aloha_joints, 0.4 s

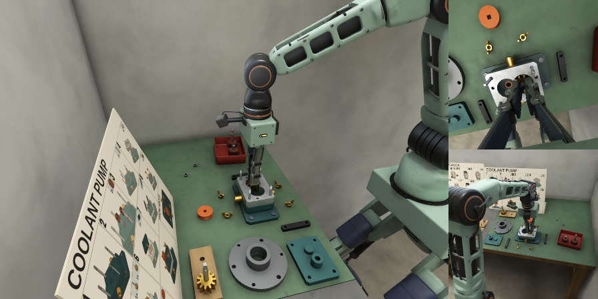R joints -1 19 -16 101 6 61 -17, 489 -100 77, 0 0 -100, -1 -100 0, 9. Torso joints 243. Base. Camera 687 426 522, -19 -82 -54, -97 23 -2
[-0.018, 0.333, -0.284, 1.760, 0.107, 1.060, -0.294, 0.06, 0.243, 0.000, 0.000, 0.000]

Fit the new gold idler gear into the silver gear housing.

[-0.017, 0.333, -0.284, 1.765, 0.108, 1.055, -0.294, 0.15, 0.243, 0.000, 0.000, 0.000]
